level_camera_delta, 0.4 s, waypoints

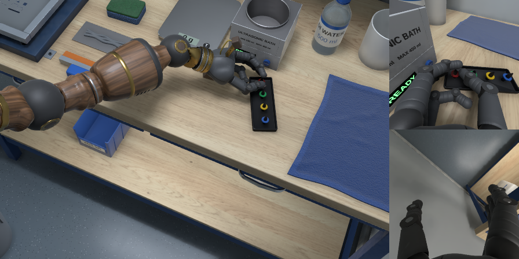R 313 842 84, 0 100 0, -35 0 94, 126, tips 0 -75 145, 23 74 147, 0 74 147, -23 74 147. L 196 945 727, 90 43 1, 1 0 -100, 20, tips 0 18 145, 23 5 136, 0 -19 147, -23 22 97. Camera 976, 3 86 52, 100 -4 0

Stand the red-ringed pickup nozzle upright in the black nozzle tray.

R501500500 L484458499500500500499t500500500i500500500m500500500r500500500
